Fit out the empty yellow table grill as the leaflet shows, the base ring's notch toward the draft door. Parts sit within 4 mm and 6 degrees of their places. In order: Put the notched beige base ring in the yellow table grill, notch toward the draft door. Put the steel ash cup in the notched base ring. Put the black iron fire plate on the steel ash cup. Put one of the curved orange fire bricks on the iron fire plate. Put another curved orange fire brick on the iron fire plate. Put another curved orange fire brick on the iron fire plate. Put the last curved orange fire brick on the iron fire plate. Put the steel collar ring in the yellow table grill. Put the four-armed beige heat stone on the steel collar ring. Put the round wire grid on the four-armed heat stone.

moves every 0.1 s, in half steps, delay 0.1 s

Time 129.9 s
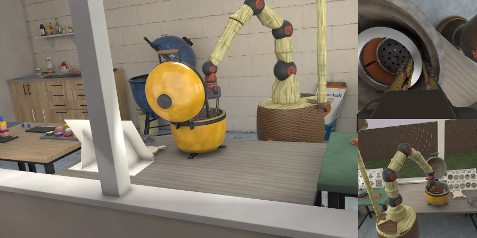C514 R534628725499600499597502525026e603484752

R503504500
R501504501
R501504501
R501502501
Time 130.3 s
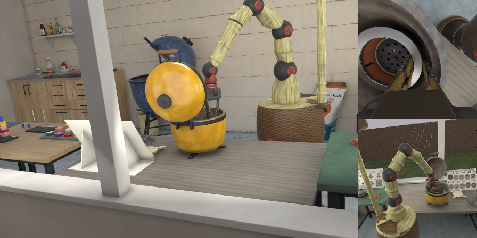C514 R534630725499600499597502525026e602485751

R503494500
hold
hold
hold
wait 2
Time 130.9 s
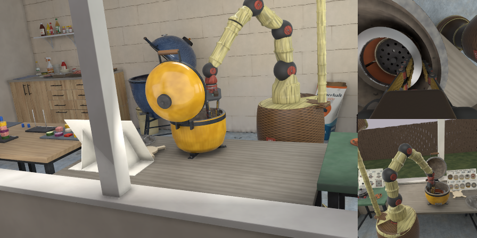C514 R534631725498600499597502525026e602485751

R501496501500500500510
R500496500500500500506
hold
hold
hold
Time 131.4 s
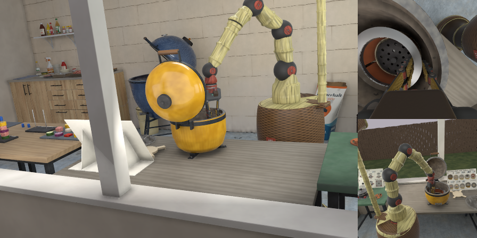C514 R534631725498600499597502525027e602485751

hold
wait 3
R504498501
R506498500
hold
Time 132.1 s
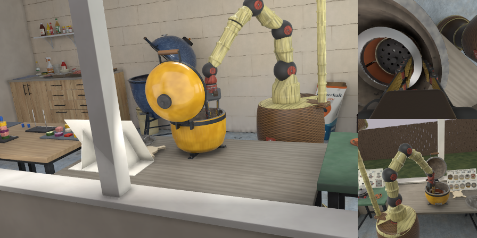C514 R534631725499600499597502525032e602485751

hold
R507482501
R506464500
R500444500501498501500
